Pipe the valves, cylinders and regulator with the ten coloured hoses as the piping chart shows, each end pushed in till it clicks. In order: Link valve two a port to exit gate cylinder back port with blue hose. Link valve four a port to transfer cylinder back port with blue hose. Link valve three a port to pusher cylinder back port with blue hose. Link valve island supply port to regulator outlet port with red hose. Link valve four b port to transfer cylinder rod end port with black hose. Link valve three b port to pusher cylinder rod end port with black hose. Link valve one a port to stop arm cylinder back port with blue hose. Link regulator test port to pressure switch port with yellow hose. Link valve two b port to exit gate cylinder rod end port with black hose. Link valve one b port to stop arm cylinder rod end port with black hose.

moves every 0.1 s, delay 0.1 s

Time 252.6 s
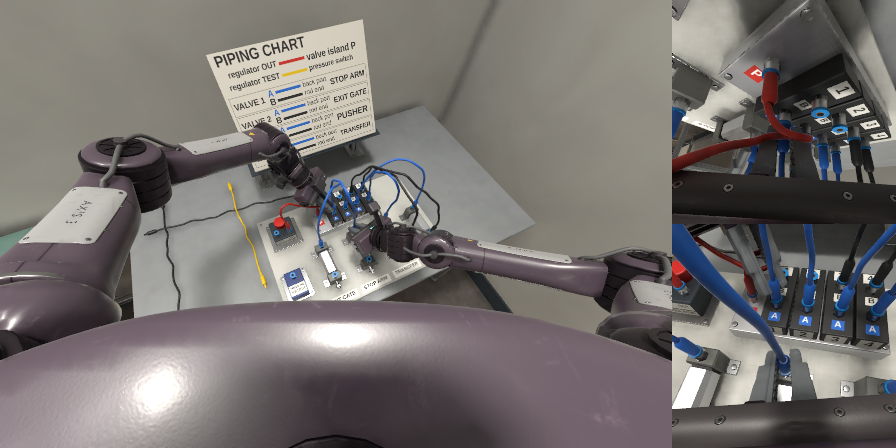C562 R512665335454570554577500564011e612587271 L497663351560577478534501594011e424570307 E500562

hold
R499499499 L499499499
R499498499 L499498499
hold
hold
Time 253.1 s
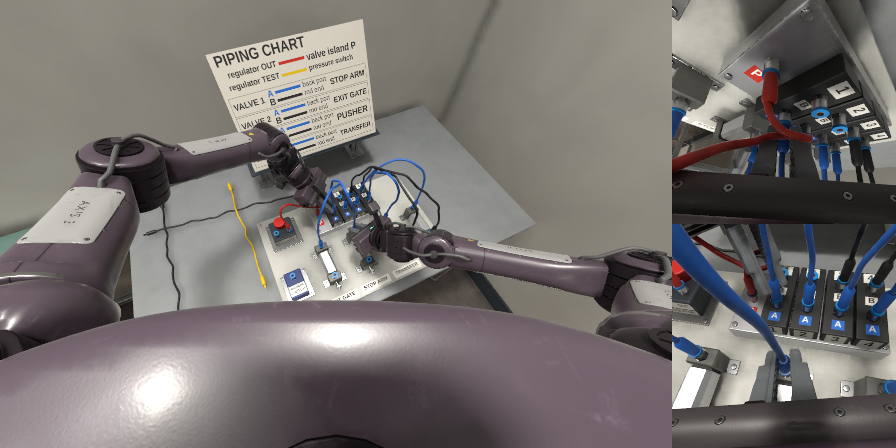C562 R512665334455571554577500564011e612587270 L497663350560577478534501594011e423570306 E500562

L499499499
R499499499
L499500499
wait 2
R499499498500500500513 L499500499501500499513
hold
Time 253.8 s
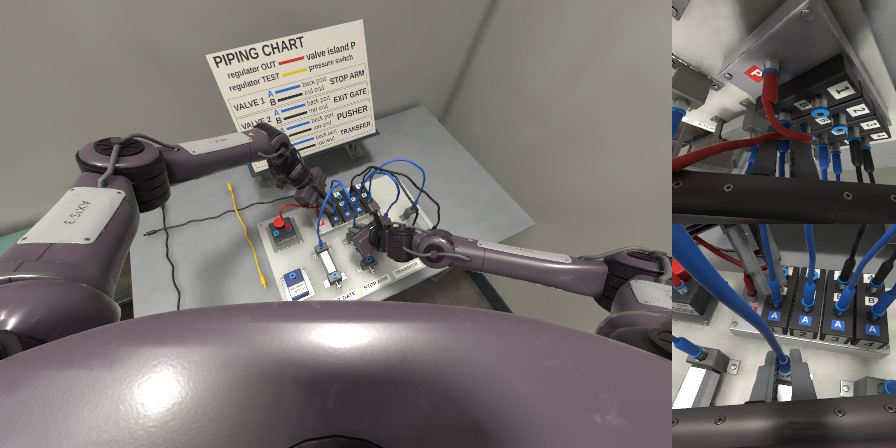C562 R512665334455571554577500564011e612587270 L497663350560577478534501594011e423570306 E500562

L499500499500500500500
hold
hold
R500500499
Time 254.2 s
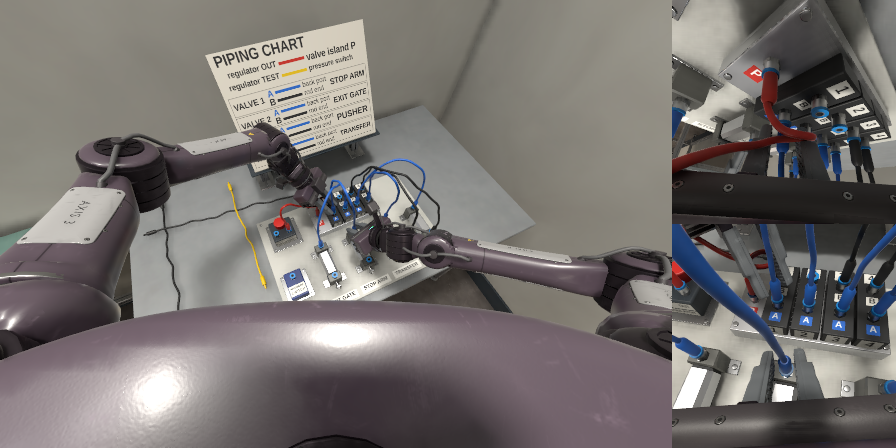C562 R512664334455571554577500564024e611587270 L497663350560577478534501594024e423570306 E500562

R503497497 L495494500
R506491492 L487484503
R510484487 L478473507
R512479483 L471463509
